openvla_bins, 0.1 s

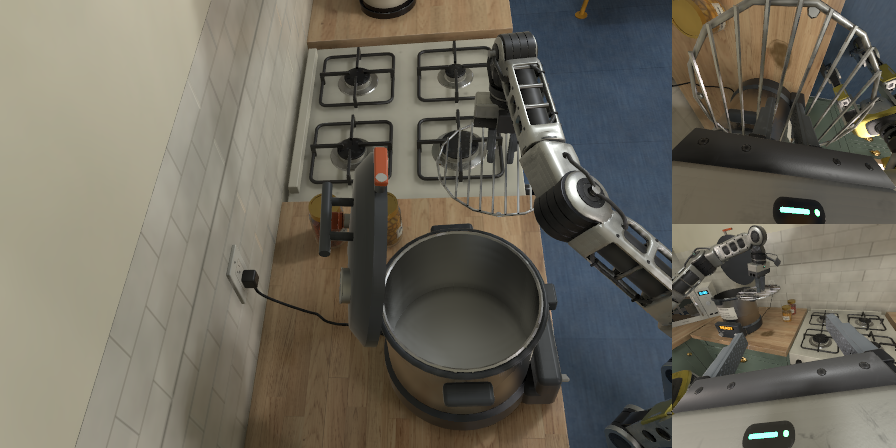R 742 -408 1245, -94 35 0, -31 -82 49, 110. L 308 -128 1184, 6 75 66, 98 7 -17, 25. Camera 1235, -14 -58 -80

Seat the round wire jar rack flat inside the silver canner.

128 128 128 128 128 128 255 122 139 115 129 130 129 0
